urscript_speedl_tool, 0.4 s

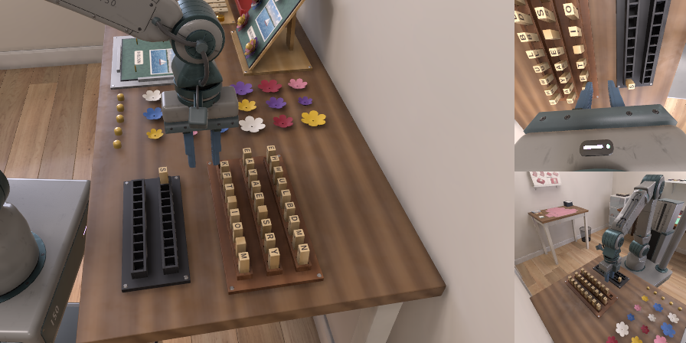R -75 522 597, 1 100 0, -98 1 -18, 28. Camera 611, 2 68 73, 100 -3 0

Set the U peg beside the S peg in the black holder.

speedl(in_tool([0.055, -0.191, 0.000, 0.00, 0.00, 0.00]), a=5)
rq_move(190)
